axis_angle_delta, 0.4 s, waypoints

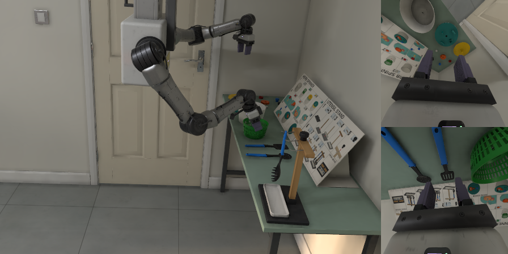R 550 75 120, 43 8 -90, -18 98 0, 44. L 472 501 393, -1 1 -100, -66 75 1, 48. Base. Camera 317 -1765 932, -5 91 -42, 99 8 6

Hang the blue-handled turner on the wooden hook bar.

right position: 1.9 0.3 -8.0
left position: 0.0 0.0 0.0
base: 0.0 0.0 0.0
